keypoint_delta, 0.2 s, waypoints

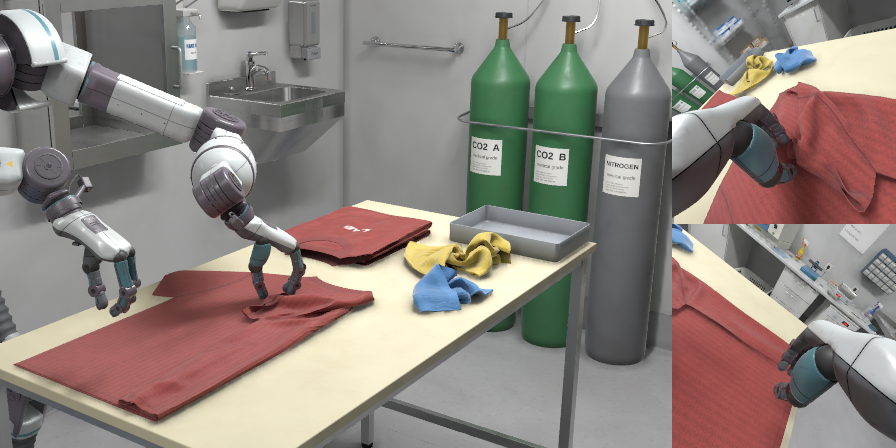R -399 629 1587, 1 100 -1, 87 -1 -49, 23, tips 21 37 153, 30 80 154, 6 80 154. L -127 732 1924, 0 100 0, -90 0 -43, 40, tips 21 -27 153, 30 -88 155, 6 -88 154. Base. Camera 764, 0 29 96, 100 0 0

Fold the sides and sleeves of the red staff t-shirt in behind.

R499500500499501501507500497t500500500i500500500m500500500 L503503499496500500504500504t500500500i500500500m500500500 B500500500
